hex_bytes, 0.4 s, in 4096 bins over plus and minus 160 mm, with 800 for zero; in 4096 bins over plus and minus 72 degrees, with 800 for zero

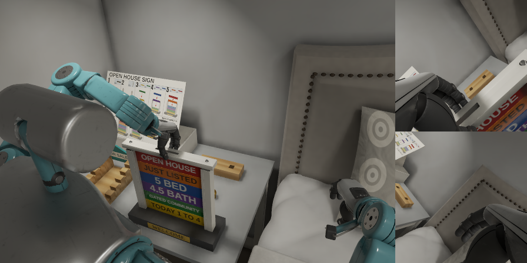R 311 577 504, 5 93 37, 13 -37 92, 49, tips 15 15 124, 24 78 125, 7 78 126. L -118 558 734, 1 100 1, -43 1 -90, 28, tips 15 -25 124, 24 -68 125, 6 -68 125. Base. Camera 1613, -3 55 83, 100 6 0

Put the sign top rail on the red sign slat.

8008008008008008007D780080080080080080080080080080180C85C800800800AD77EF90D84C80E77581E807768833800800800
